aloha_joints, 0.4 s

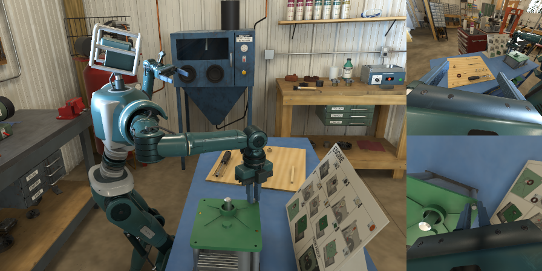R joints 66 110 -69 93 -82 88 -105, 256 -629 136, 2 0 -100, 100 -3 2, 16. L joints 47 40 6 132 -81 82 -3, 366 146 391, 40 -88 -24, -91 -39 -12, 110. Torso joints 391. Base. Camera -262 -1282 682, 44 82 -37, 88 -48 -4
[0.828, 0.692, 0.105, 2.299, -1.410, 1.436, -0.046, 1.00, 1.157, 1.925, -1.198, 1.617, -1.427, 1.532, -1.827, 0.14, 0.391, 0.000, 0.000, 0.000]

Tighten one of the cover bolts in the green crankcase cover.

[0.826, 0.693, 0.106, 2.300, -1.409, 1.436, -0.047, 1.00, 1.190, 1.918, -1.217, 1.616, -1.441, 1.549, -2.585, 0.14, 0.391, 0.000, 0.000, 0.000]
